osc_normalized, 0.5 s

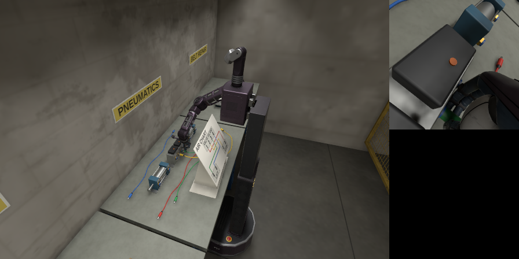R 403 21 60, 2 29 -96, 4 -96 -29, 9, tips 10 30 103, 21 52 105, 5 52 105, -8 36 47, -19 35 42. Base. Camera -197 1147 1132, 34 -75 -56, -91 -41 0

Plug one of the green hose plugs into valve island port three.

[-0.030, -0.014, -0.006, -0.001, 0.003, 0.000, 1.00, -0.030, -0.081, 0.084, 0.013, 0.056, 0.032, 0.005, 0.052, 0.036, 0.000, 0.000, 0.000, 0.000, 0.000, 0.000, 0.002, 0.001, 0.000]
